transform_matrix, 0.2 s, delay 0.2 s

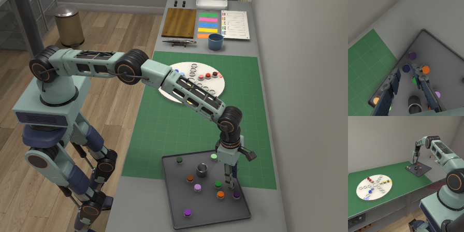R 728 -222 883, 14 -6 -99, -38 -93 0, 35. Base. Camera 585 -940 1867, -7 72 -69, 99 10 0
matrix: 0.914 -0.378 0.145 0.728 -0.374 -0.926 -0.060 -0.222 0.157 0.001 -0.988 0.883; gripper: 0.035
base: 0.000 0.000 0.000

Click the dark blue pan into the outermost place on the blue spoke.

matrix: 0.913 -0.378 0.150 0.728 -0.374 -0.926 -0.059 -0.222 0.161 -0.003 -0.987 0.857; gripper: 0.017
